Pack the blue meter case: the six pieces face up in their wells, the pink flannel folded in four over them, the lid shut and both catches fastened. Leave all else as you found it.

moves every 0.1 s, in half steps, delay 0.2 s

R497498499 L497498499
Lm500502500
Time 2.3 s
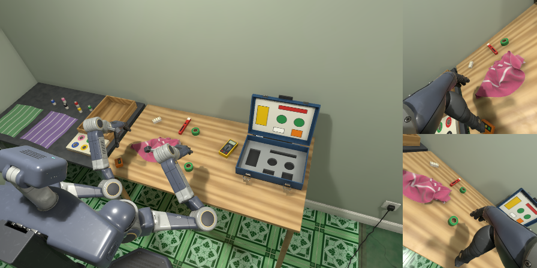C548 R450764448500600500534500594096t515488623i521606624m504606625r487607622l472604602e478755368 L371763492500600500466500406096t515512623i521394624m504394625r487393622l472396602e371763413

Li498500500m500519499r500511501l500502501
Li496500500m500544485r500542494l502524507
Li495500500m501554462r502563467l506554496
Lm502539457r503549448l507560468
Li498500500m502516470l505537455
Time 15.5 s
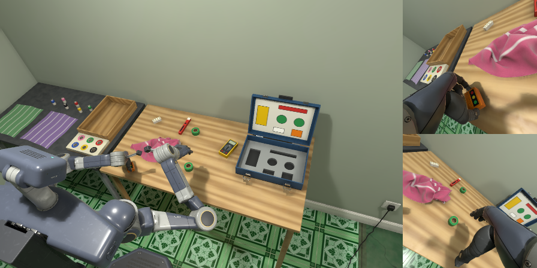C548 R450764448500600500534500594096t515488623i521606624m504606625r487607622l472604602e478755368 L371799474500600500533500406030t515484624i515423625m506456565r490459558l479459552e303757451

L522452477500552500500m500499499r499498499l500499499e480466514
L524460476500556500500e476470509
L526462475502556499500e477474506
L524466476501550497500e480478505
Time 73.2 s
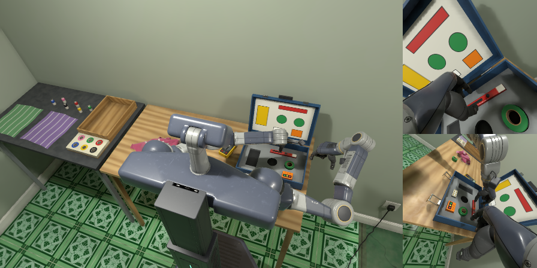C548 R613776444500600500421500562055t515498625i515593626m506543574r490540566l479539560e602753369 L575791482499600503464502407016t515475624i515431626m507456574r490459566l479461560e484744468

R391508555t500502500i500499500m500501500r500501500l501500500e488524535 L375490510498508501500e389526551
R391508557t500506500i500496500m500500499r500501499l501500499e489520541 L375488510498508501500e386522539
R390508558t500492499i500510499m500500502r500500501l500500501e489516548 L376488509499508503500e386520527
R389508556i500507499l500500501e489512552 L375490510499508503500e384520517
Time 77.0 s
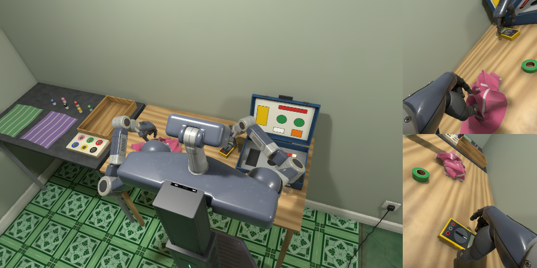C548 R510797499500600500422500562054t515499624i515594626m506544575r490540566l479539560e576761423 L406775498500600500434500425017t515475624i515431626m507456574r490459566l479461560e373761414

R502538495i500496500e498512490
R501534497t500504500
R501520497t500508500i500494500m500500498r500500499l500500499
R501506497t500499500i500499500m500500499r500500501l501500500
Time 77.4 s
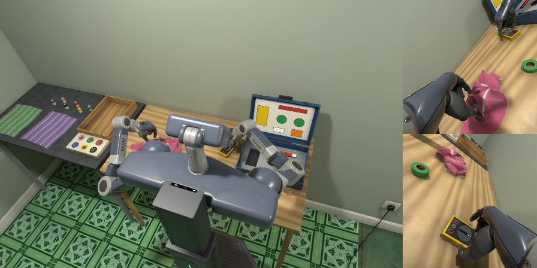C548 R510804499500600500423500563047t515505624i515590626m506544575r490540566l479539560e576763421 L406775498500600500433500425017t515475624i515431626m507456574r490459566l479461560e373761414

Rt500497500m500500501r500500501l500500501
Rm500500501l500500501
Rt500505500i500497500
Rt500512500i500489500r500500499
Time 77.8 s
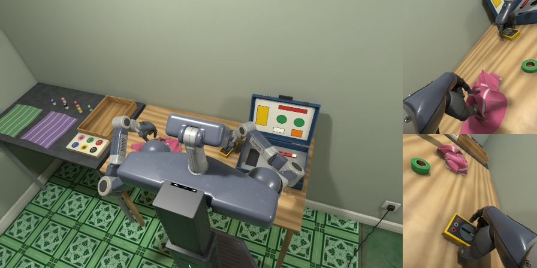C548 R510806499500600500423500563045t515506624i515588626m506544574r490540567l479539560e575764421 L406775498500600500434500425017t515475624i515431626m507456574r490459566l479461560e373761414

Ri500489500
Rt500501500i500500499
Rt500506500i500495500m500500498r500500499l500500498
Rt501513499i501488499m500500497r500500497l501500497
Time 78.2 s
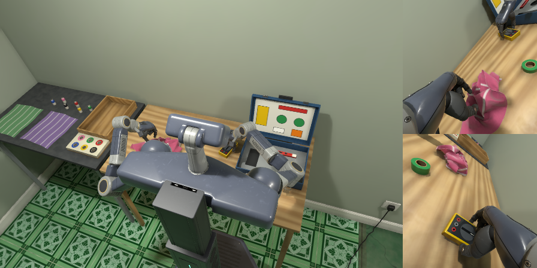C548 R510806499500600500423500563036t515512624i515583625m506544574r490540566l479539560e575764421 L406775498500600500434500425017t515475624i515431626m507456574r490459566l479461560e373761414

Rt501516498i501485499m500500497
Rt501519497i501482497m500500497r500500497l501501497
Rm500500497r500500497
Rm500500497r500500497l500500498
Ri502482498m500500497r500500497l500500498
R501494497
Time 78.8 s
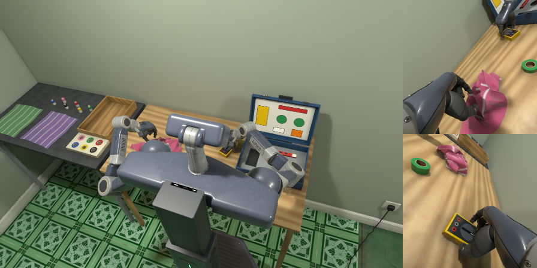C548 R510806499500600500423500563034t515514624i514581625m506544569r490540561l479540555e575764421 L406775498500600500434500425017t515475624i515431626m507456574r490459566l479461560e373761414

R501476497m500500497r500501497l500501498
R501450497
R503422497m500500497l500501498
R510404492500498500500m500501498r499501499e518458519
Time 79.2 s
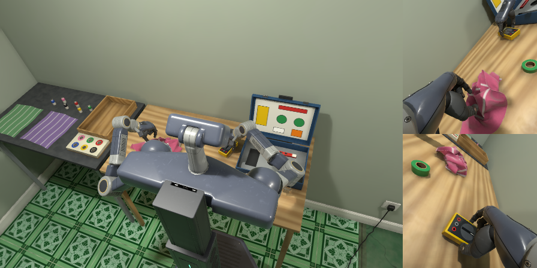C548 R510801499500600500423500563034t515514624i515582625m506544565r490541558l479540553e576762422 L406775498500600500434500425017t515475624i515431626m507456574r490459566l479461560e373761414

R536412477500490500500e532462500
R567432458500480500500e543478474
R590462444498474501500r500501499l500501499e546496453
R598488439498472501500e543508442 L503498497
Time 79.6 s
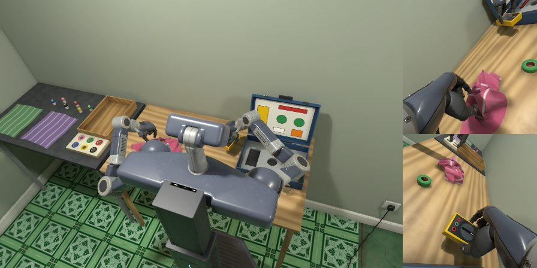C548 R518783494500600500418500557034t515514624i515582625m506545563r490541557l478541552e583755421 L406775498500600500434500425017t515475624i515431626m507456574r490459566l479461560e373761414

R593504441499470503500e535512443
R582514447499472503500e527512448
R560528461498480501500
R535542475
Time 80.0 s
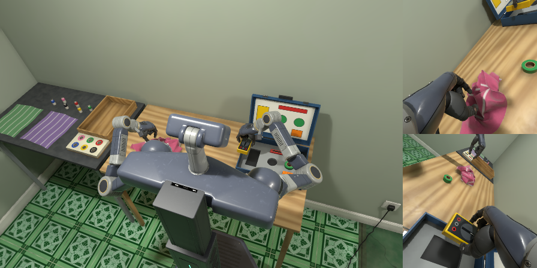C548 R538782482499600500408499539034t515514624i515582625m506545563r490542556l478542551e591758408 L406775498500600500434500425017t515475624i515431626m507456574r490459566l479461560e373761414

R518550486499496498500
R509552494
R503546497
R501536497
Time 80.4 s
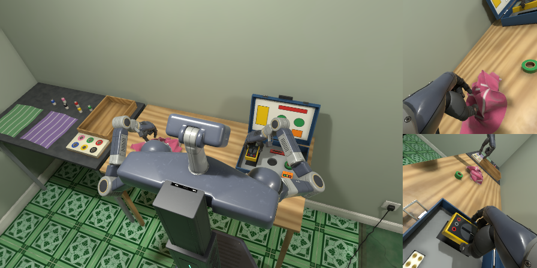C548 R543793479500600500406500534034t515514624i515582625m506545563r490542556l478542551e590763403 L406775498500600500434500425017t515475624i515431626m507456574r490459566l479461560e373761414

R499520498
hold
hold
R501498497
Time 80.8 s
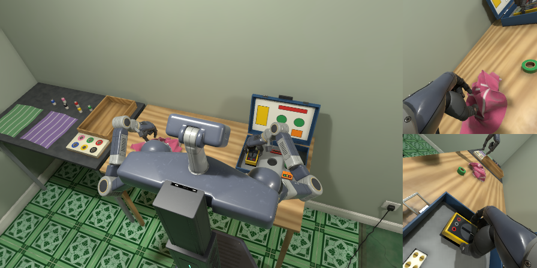C548 R543798479500600500406500535034t515514624i515582625m506545563r490542556l478542551e589765402 L406775498500600500434500425017t515475624i515431626m507456574r490459566l479461560e373761414

hold
R503500497501502502500
R504502499501504502500
R502506499
R501508497
R501508497
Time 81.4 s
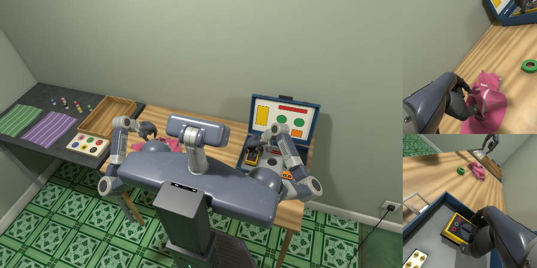C548 R543799479499600500407499536034t515514624i515582625m506545563r490542556l478542551e589766401 L406775498500600500434500425017t515475624i515431626m507456574r490459566l479461560e373761414

R501510497
R499510498e502500499
R499510498e502498499
R501508497
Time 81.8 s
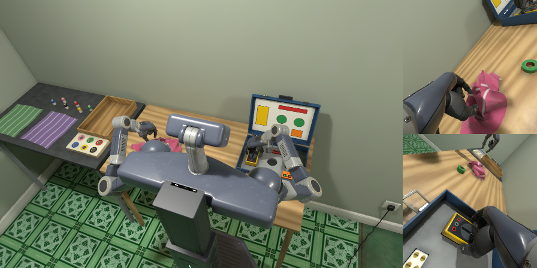C548 R543801479499600500407499536034t515514624i515582625m506545563r490542556l478542551e589767400 L406775498500600500434500425017t515475624i515431626m507456574r490459566l479461560e373761414

R501508497
hold
hold
Rt500517498i502482498r500501500
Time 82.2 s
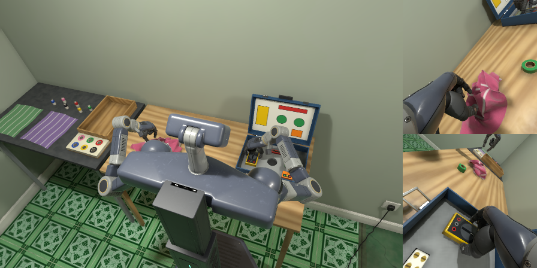C548 R543804479499600500407499536034t515514624i515582625m506545563r490542556l478542551e588767400 L406775498500600500434500425017t515475624i515431626m507456574r490459566l479461560e373761414

Rt500508499i501491499
Rt500499500i499500500r500499500
Rt500499500i499502500r500499500
Rt500498500i500503500
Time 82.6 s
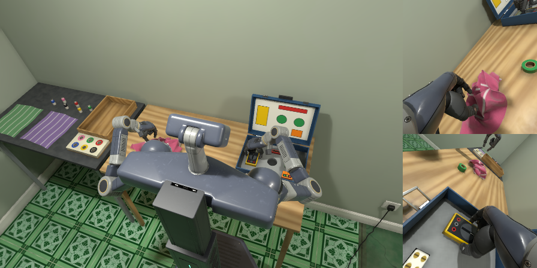C548 R543804479499600500407499536035t515514624i515582625m506545563r490543556l478542551e588767400 L406775498500600500434500425017t515475624i515431626m507456574r490459566l479461560e373761414

Rt500497500i500504500
Rt500493500i500505500m500499503r500499502l500499502
Rt500495500i500502500m500499507r500499503l500499503
Rm500499507r500499507l501498506
